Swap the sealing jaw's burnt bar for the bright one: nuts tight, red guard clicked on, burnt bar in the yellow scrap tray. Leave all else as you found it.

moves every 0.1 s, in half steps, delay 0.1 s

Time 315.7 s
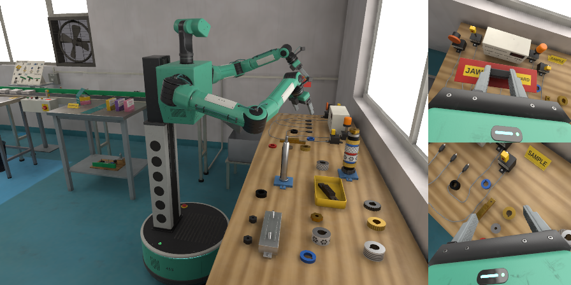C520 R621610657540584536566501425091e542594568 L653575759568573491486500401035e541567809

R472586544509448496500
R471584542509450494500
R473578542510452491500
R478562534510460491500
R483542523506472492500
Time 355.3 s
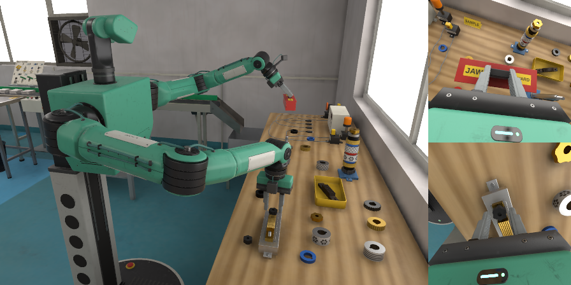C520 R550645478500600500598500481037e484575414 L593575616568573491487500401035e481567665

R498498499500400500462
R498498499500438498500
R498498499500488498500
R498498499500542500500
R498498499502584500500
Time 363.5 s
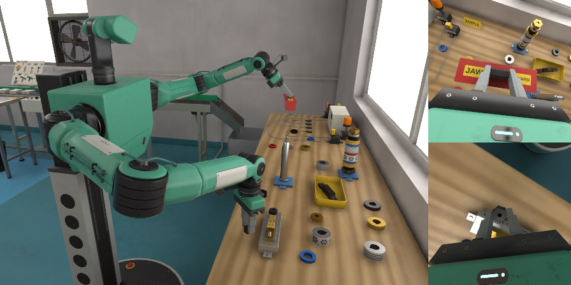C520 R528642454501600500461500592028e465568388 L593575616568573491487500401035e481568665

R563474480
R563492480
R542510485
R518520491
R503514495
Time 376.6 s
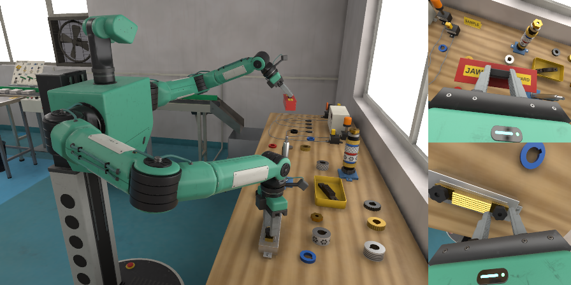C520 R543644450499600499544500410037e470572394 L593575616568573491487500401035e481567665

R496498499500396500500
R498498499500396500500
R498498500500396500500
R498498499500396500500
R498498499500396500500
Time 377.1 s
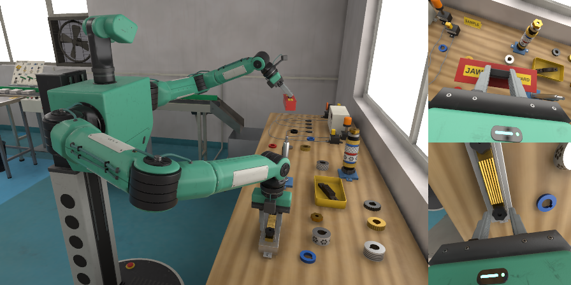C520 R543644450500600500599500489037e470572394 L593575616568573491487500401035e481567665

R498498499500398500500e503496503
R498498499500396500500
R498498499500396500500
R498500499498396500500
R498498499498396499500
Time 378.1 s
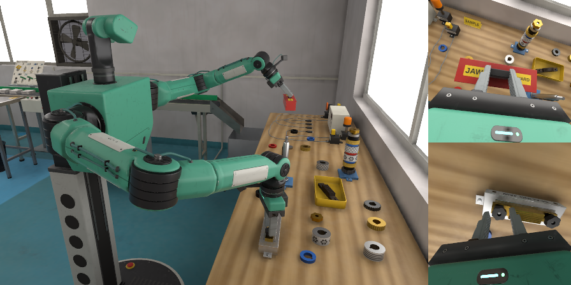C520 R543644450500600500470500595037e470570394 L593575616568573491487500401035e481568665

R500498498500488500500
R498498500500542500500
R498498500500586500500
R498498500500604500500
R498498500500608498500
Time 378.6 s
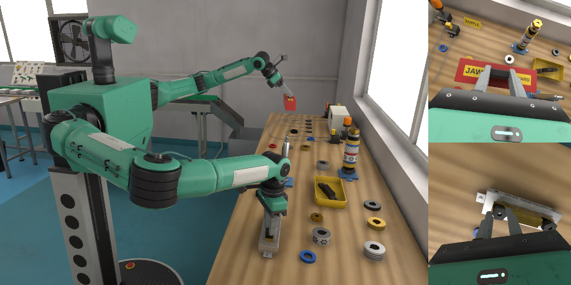C520 R543644450499600500497500600027e470571394 L593575616568573491487500401035e481568665

R498498500501608498500
R498498500502608500500
R498498500502608500500e503496503
R498498500502608500500
R498498500502608500500
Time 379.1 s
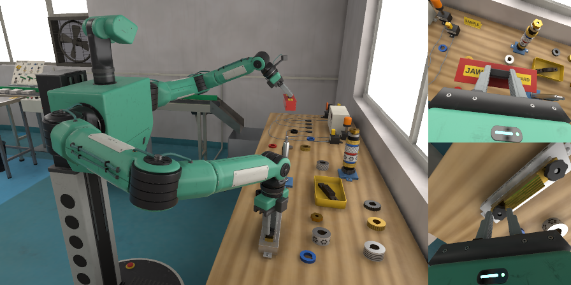C520 R543644450500600499584501554027e470571394 L593575616568573491487500401035e481568665

R498498500501608498500
R498498500501608498500
R498498499501608498500
R498498500501608498500
R498498500501608498500
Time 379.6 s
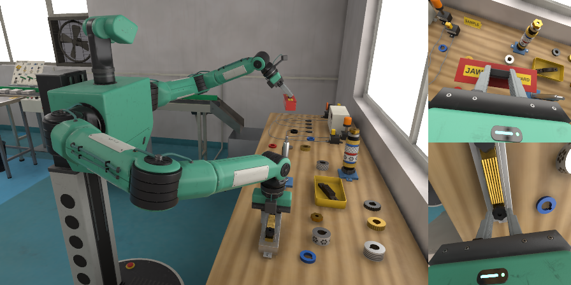C520 R543644450499600499590500455027e470572394 L593575616568573491487500401035e481568665

R498498500501608498500e503502503
R498498500501608498500
R498498500500608498500
R498498500500608500500
R498498500500608500500
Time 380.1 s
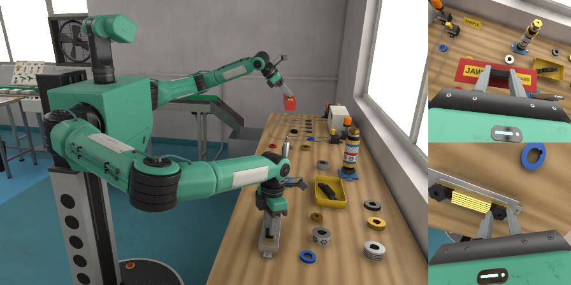C520 R543645450500600500507500400027e470573394 L593575616568573491487500401035e481567665

R498498500500608498500e503500503
R498498500501608498500
R498498500502608500500
R498498500502608500500
R498498500502608500500
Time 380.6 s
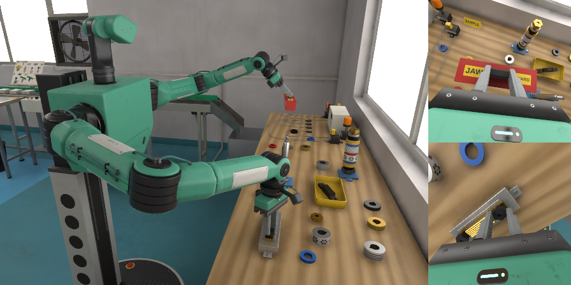C520 R543645450500600499418499443027e470573394 L593575616568573491487500401035e481567665

R498498500502608500500e503500503
R498498500501608498500
R498500500501608498500
R498500500501600498500
R498498500501562498500
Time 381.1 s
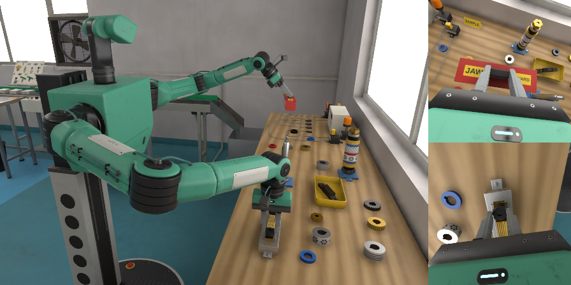C520 R543645450499600499409500541027e470574394 L593575616568573491487500401035e481567665

hold
hold
hold
R498498500500478498510
R498498500500450498500
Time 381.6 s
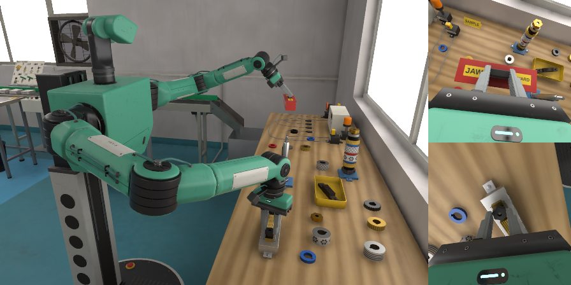C520 R543645450499600499416500554029e470574394 L593575616568573491487500401035e481567665

R498498499500422500500
R497498497500404500500
R497498497500396500500e503496503
R498498499500392500500
R498498499500392500500
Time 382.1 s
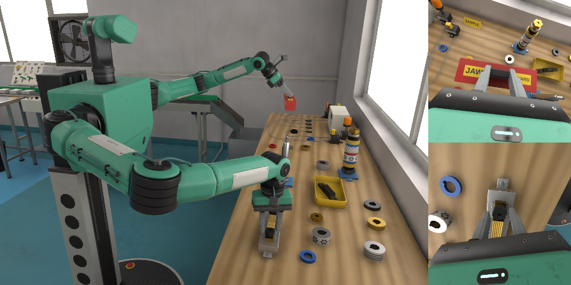C520 R543644450499600500403499475037e470573394 L593575616568573491487500401035e481567665

R498500499500392500500
R498498499500392498500
R498498499500394498500
R498498499500394500500e505494505
R498498499500392500500
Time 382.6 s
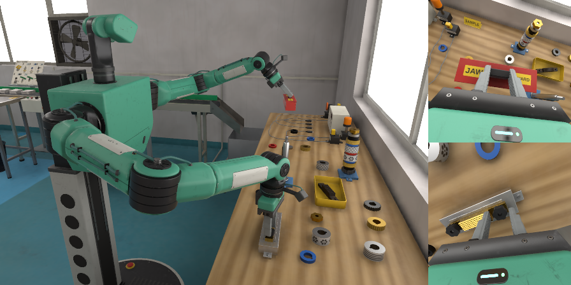C520 R543645450500600500472500404037e470572394 L593575616568573491487500401035e481567665

R498498499500392500500
R498498499500392500500
R498498499500394500500
R498498499500394498500
R498498499500392498500
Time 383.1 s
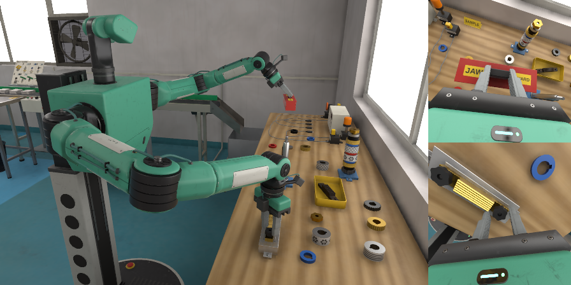C520 R543645450500600500568500426037e470572394 L593575616568573491487500401035e481567665

R498498499498392500500e503494503
R498498499498394500500
R498498500500400500463
R496498499500440500500
R498498499500488500500
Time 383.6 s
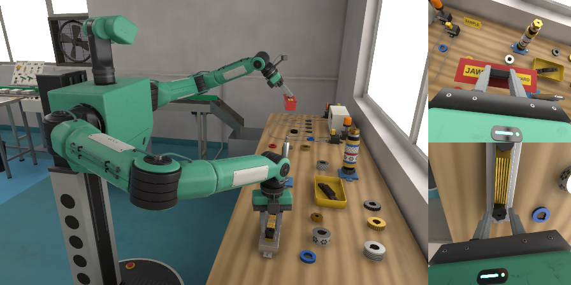C520 R543645450500600500599500513028e470571394 L593575616568573491487500401035e481568665

R498498499500542500500
R498498499502584500500
R498498499502600500500
R498498499500604500500e506498507
R498500499500604500500
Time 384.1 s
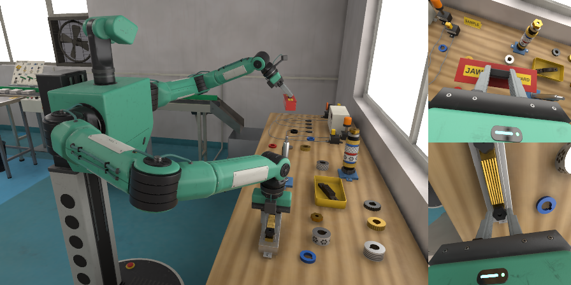C520 R543645450500600500589500455027e470572394 L593575616568573491487500401035e481567665

R498500499500604500500
R496500499502604500500
R496500499502604500500
R496500499500606500500
R496500499500606500500e503498503
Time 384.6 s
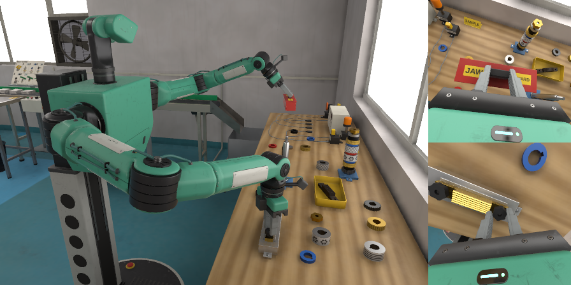C520 R543645450500600500511500401027e470573394 L593575616568573491487500401035e481567665

R496500499502604500500
R496500501502604500500
R496500501502606501500
R496500501502606501500
R498500500500608500500
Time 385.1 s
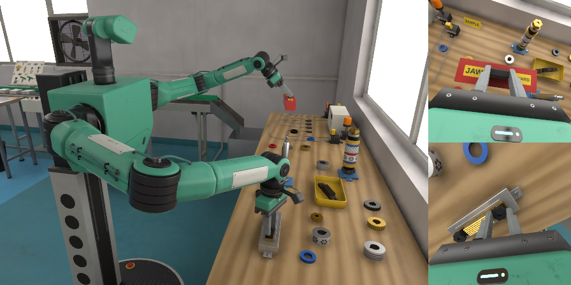C520 R543645450500600500423500436027e470573394 L593575616568573491487500401035e481568665

R500500498500602500500
R500500494500564498500
hold
hold
hold
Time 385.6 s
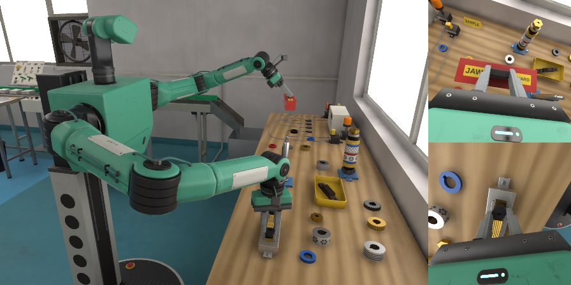C520 R543645451500600500401500488027e470574394 L593575616568573491487500401035e481568665

R499500494500504500518 L496496476
R499496494500502500500 L498498449
R497478497 L498498420500502500500
R495456495500496498540 L500498401
R484450471497480488540e474468469 L498498393500502500500
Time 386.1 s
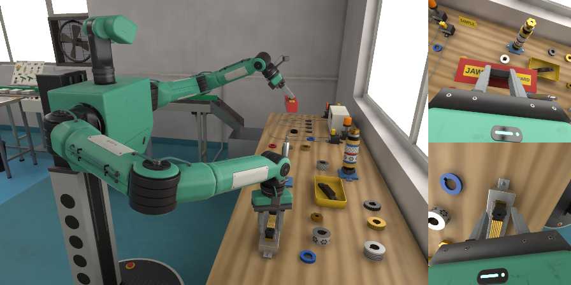C520 R543642450500600500401500489055e469572393 L594575603568573490486500401035e489568659

R470454439493464481540 L497500391e556500451
R461464417490456478525 L497498389502504500500e558494444
R458474407487452474500 L497498389e557496440
R456482406483450475500 L497502391500502498500
R458480405482450476500 L499500391500502498500
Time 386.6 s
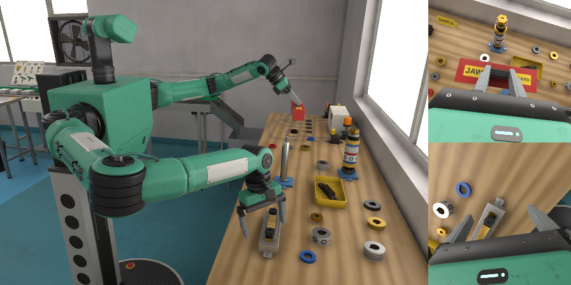C520 R534632431521598495413516453110e447565374 L594576573567573490484501401035e503568644

R458480405477452475500 L497502391500504500500
R456480406475452475500 L494504392
R456478408474452478500 L486510394
R456478408472456478500 L482516395500502498500
R456478408468458479500 L477524399
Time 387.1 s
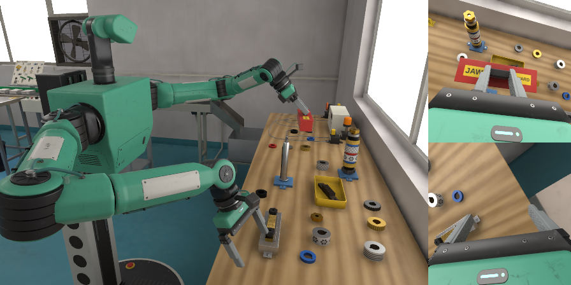C520 R523627405546588490449517416110e415565362 L593578543567573488482501402035e516569625

R458480414468460479500 L470530404500504500500
R466482432473468484500 L463536408
R476486452479478489500 L459538411498502500500e521512437
R488492476 L454546417498502500500
R497496495498498499500 L449548422500502500500
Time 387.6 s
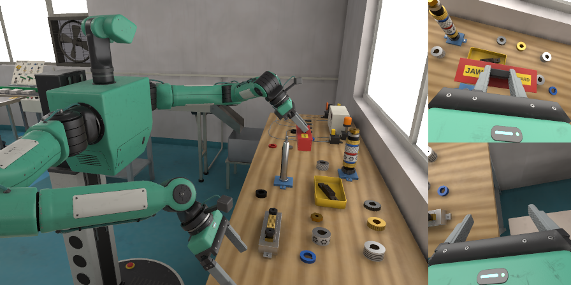C520 R514623386562577486478500402110e393566360 L584588516567573486480500402035e522573608

L448550424500502500500
L446550425500504500500
L444552425
L446550425
L446550425498502500500
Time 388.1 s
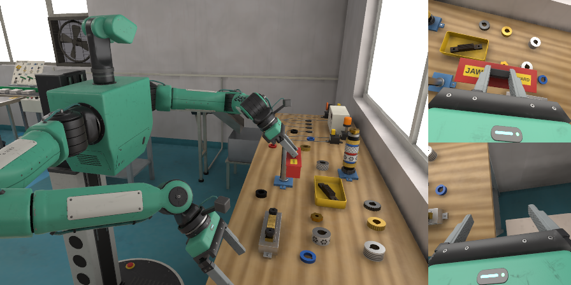C520 R514622386563577486478500402110e393566360 L570603493567573485477501403035e525580591

L446550425
L447550427500502500500
L446550425500504500500
L447550427
L450548432
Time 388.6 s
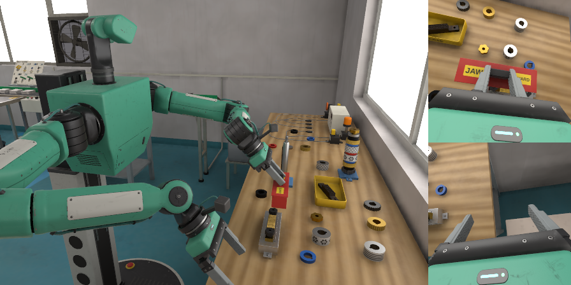C520 R514622386562577486478500402110e394566360 L555618472566573484475500403035e523588571

L468544456
L483540484500502500500
L494524500
L499506502
hold
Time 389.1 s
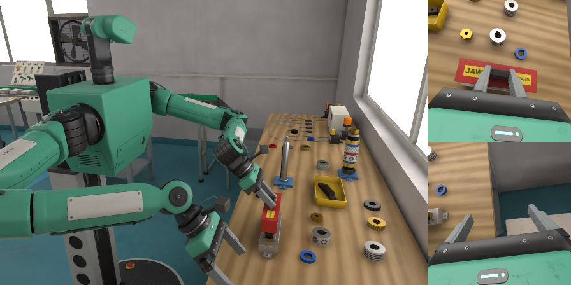C520 R514622386562577486478500402110e394566360 L549628463566573483475500403035e521593565

hold
hold
hold
R499498504 L499496504
R500498506 L500496506
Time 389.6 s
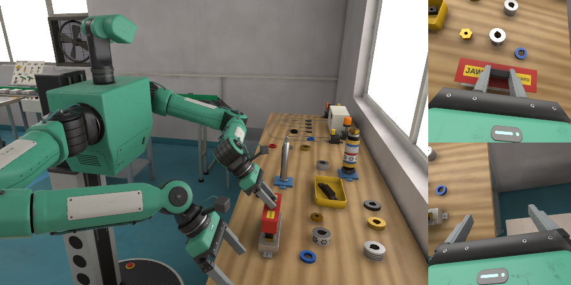C520 R514623386563577486478500402110e394566360 L549628463566573483475501403035e521592565

hold
hold
hold
L495514503499500496500
L493532506498498492500
L491536506498498490500
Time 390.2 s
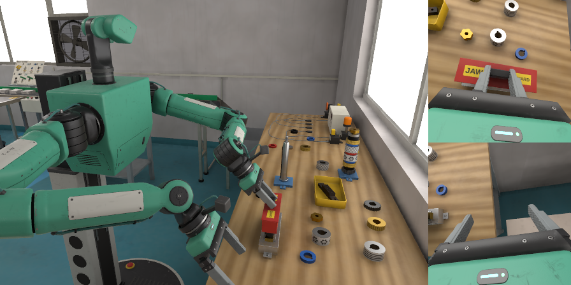C520 R514623386563577486478500402110e394566360 L549631464567572483475501403035e521595566

L493528504497500488500
L495522503
L497512503497500497500
L501504504
L505502503500500500500
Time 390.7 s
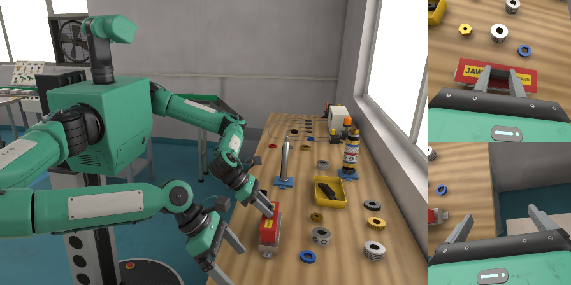C520 R514623386563577486478500402110e394566360 L548637464572567482475500403035e520598566

L506502500500500502500
L506504500501500504500
L506504500504500507500
L506508500502500510500
L502510501500500508500
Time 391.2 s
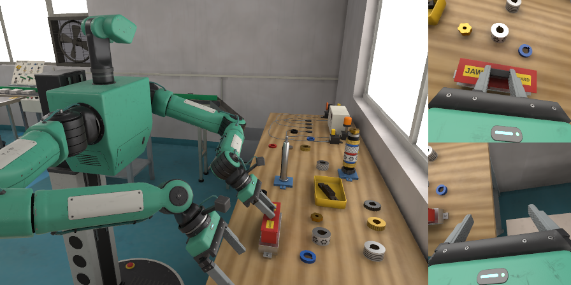C520 R514623386563577486478500402110e394566360 L550638464568571483475501403035e520598566

L499514502501500504500
L499520502
L497526503501500506500
hold
L499526502
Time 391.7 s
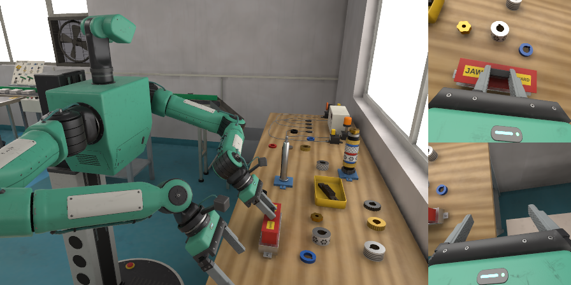C520 R514622386563577486478500402110e394566360 L550639464568571483475500403035e520598566

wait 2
L499518502
L499510502
L499502502
L497494503
hold
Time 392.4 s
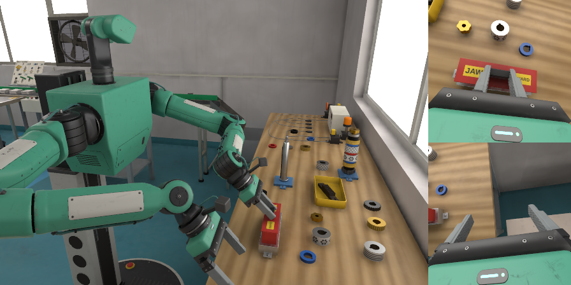C520 R514623386562577486478500402110e394567360 L550639464567572483475501403035e520598566

hold
L498496500500500502535
L498498500
hold
L499498502
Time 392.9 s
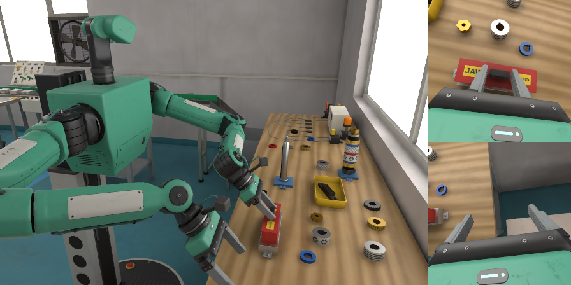C520 R514622386563577486478500402110e394566360 L550639464566573484475501403067e520597565

L497484503500500500500
L495464503
L489444505500500498500
L484430508500500498540
L477422508
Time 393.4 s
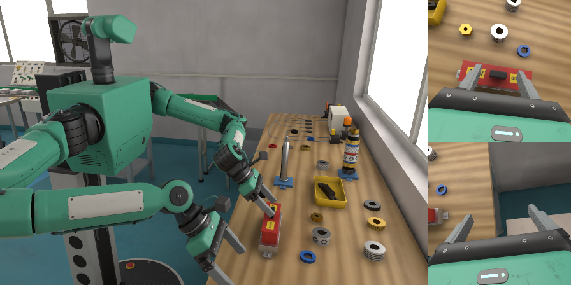C520 R514623386563577486478500402110e394566360 L548630464567573483475501403070e521592566

L473428509
L477442508
L485460506
L493478504
hold
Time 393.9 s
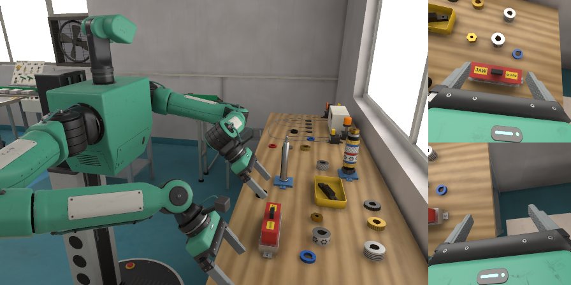C520 R514623386563577486478500402110e394566360 L543614465567573483475500403110e523586565

hold
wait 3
L497500503
hold
L499498502
hold
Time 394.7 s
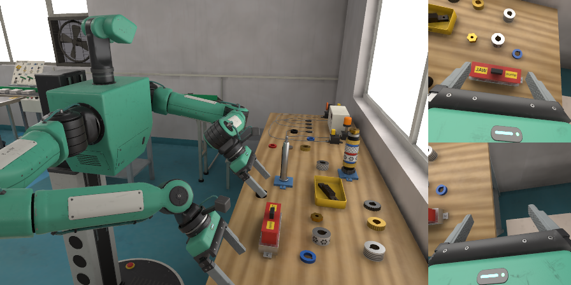C520 R514623386562577486478500402110e394566360 L543614465567573483475501403110e523586565

hold
hold
hold
hold
hold
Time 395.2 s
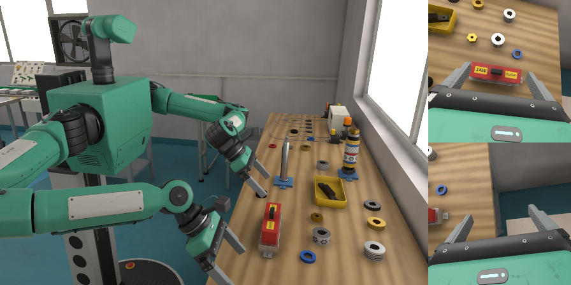C520 R514623386562577486478500402110e394566360 L543614465567573483475501403110e523586565

hold
hold
hold
hold
hold
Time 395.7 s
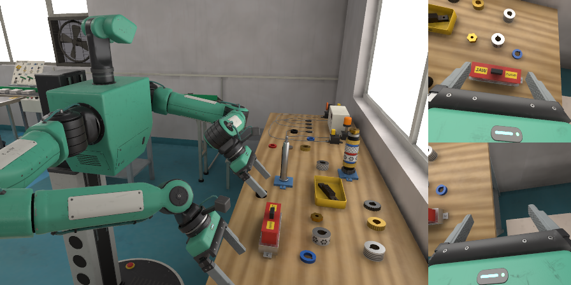C520 R514623386562577486478500402110e394566360 L543614465567573483475501403110e523586565

done
